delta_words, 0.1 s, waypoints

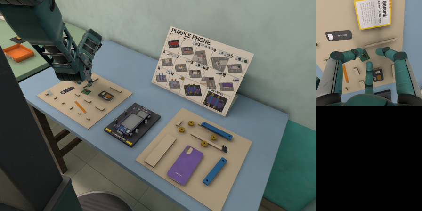R -319 671 872, 0 99 13, 97 -3 22, 38, tips 0 -27 153, 24 14 152, -23 14 152. Base. Camera 719, 4 68 73, 100 -6 0

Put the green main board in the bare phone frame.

R left 2 down 4 away 4 tipaway 1 ccw 32 tipright 4 close 1t500500500i500500500m500500500 B500500500
